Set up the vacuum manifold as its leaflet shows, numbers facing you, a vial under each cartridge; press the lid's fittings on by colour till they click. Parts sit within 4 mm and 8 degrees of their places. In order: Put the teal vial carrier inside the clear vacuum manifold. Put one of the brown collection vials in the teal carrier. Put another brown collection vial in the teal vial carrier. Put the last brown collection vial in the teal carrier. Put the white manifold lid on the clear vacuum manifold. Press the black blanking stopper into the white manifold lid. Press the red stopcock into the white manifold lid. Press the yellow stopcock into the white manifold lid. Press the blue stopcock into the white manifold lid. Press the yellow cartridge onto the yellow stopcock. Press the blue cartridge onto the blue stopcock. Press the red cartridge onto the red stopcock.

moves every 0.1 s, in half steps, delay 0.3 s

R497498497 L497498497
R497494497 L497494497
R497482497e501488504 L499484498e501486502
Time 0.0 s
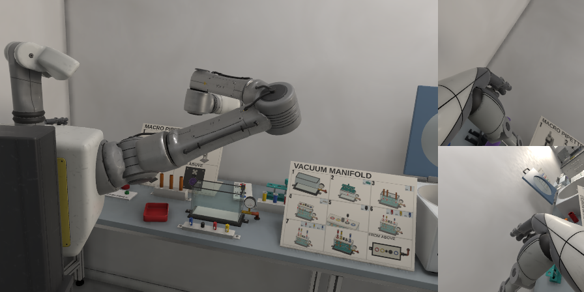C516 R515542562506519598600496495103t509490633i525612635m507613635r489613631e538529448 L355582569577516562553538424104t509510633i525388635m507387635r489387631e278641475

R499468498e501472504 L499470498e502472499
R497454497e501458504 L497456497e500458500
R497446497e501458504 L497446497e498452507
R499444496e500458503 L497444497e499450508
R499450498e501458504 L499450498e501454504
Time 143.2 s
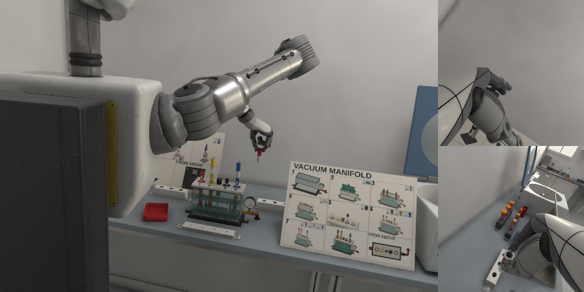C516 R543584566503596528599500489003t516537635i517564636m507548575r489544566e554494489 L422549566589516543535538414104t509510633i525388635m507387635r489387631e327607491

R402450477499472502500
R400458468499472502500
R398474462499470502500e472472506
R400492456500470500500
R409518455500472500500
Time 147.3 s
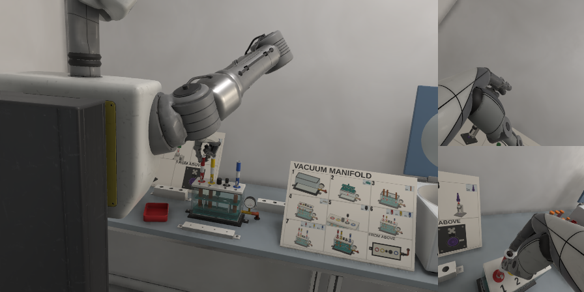C516 R492596548488595527585496553001t517539634i517563636m507549568r489546561e539495502 L422549566589516543535538414104t509510633i525388635m507387635r489387631e327607491

R501492498t504529488
R500492497t504529487
Rt504530487
Rt504530487
R500496497t504529487
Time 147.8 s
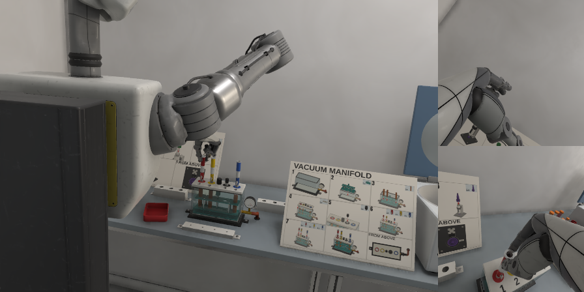C516 R492595548488596527585496553001t517538634i517563636m507549568r489546561e539495502 L422549566589516543535537414104t509510633i525388635m507387635r489387631e327607491

Rt504529487
Rt504529487
Rt503522491i505477490
R500502497t501508498i502492498
R500504497t500499500i499500500
R500504497i496501499
Rt500499500i498500499
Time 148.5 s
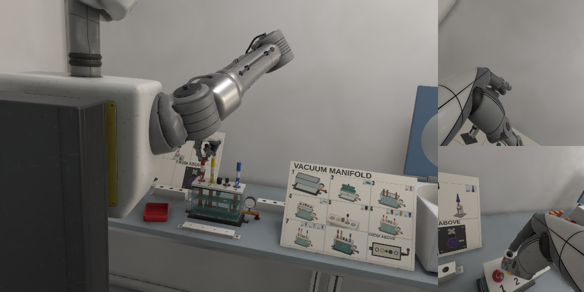C516 R492595548488596527585496553001t517539634i521563636m507549568r489546561e539495502 L422549566589516543535538414104t509510633i525388635m507387635r489387631e327607491

Ri499500500
R501496498t500497500i499502500
R501482498t499494499i499506499m500499503r500499503
R500466497t498490499i499509499m500499504r500499506
R496446495502504501500i500509500m499499508r500499506
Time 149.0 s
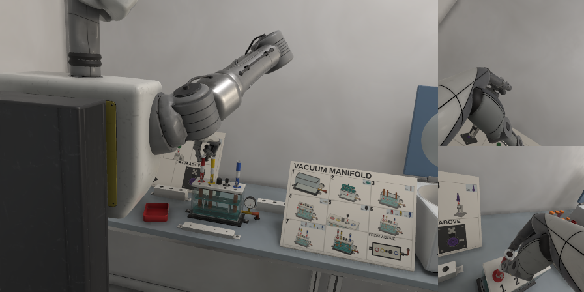C516 R492596548488596527585496553005t516536634i517566636m507549568r489546561e539495502 L422549566589516543535538414104t509510633i525388635m507387635r489387631e327607491

R491434488505508504500t499495500i500505500m499500505r500499506e497460478
R475444470511518506500m499501504r500498505
R456466453515528507500m500500502
R444488441518532506500m500500502
R438500439518532506500m500500502
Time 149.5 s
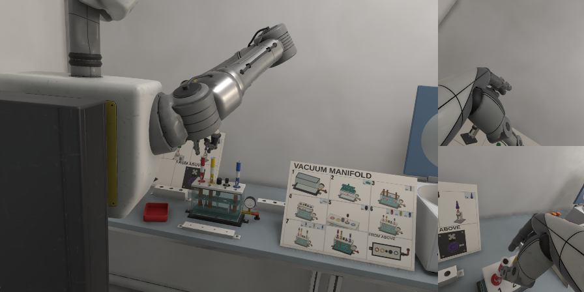C516 R491585547487595530587496550019t515526634i516576635m507548575r489544568e539487498 L422549566589516543535538414104t509510633i525388635m507387635r489387631e327607491

R438506439518532506500m500500502
R441510439517532508500m500500502e400524557
R446510443517530508500m500500502e396514546
R454506449515526507500m500500502e397502532
R462504461511520506500e418500520
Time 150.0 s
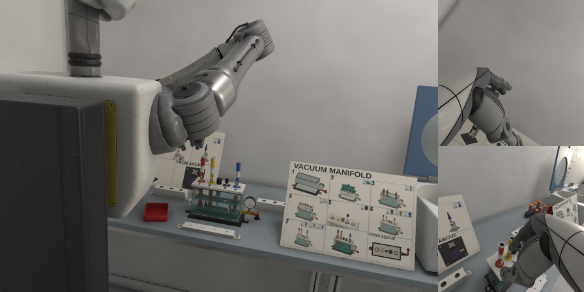C516 R477582533492588547597496523020t515526634i516576635m507547578r489543571e518490511 L422549566589516543535537414104t509510633i525388635m507387635r489387631e327607491

R472502471508514503500e436496511
R486502482503508502500e457490500
R496502489502504501500e474486495
Re491490495
hold
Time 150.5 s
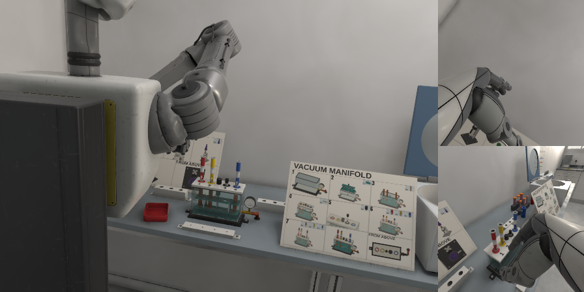C516 R467583523498582557600499505019t515526634i516576635m507547580r489543571e498489515 L421549566589516543535537414104t509510633i525388635m507387635r489387631e327607491

hold
hold
hold
R504500498
hold
hold
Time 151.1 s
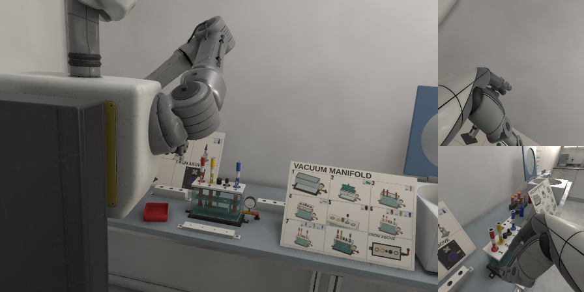C516 R467583523498582557600500504019t515526634i516576635m507547580r489543571e496487515 L421549566589516543535537414104t509510633i525388635m507387635r489387631e327607491

hold
hold
hold
hold
hold
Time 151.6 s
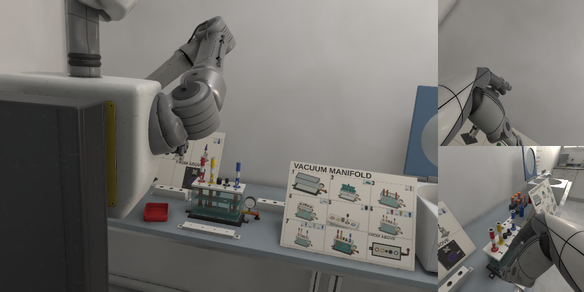C516 R467583523498582557600500504019t515526634i516576635m507547580r489543571e497487515 L421549566589516543535537414104t509510633i525388635m507387635r489387631e327607491

hold
hold
hold
hold
hold
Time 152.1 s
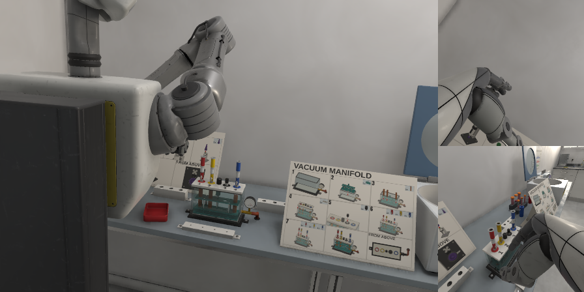C516 R467583523498582557600500504019t515526634i516576635m507547580r489543571e497487515 L421549566589516543535537414104t509510633i525388635m507387635r489387631e327607491

done
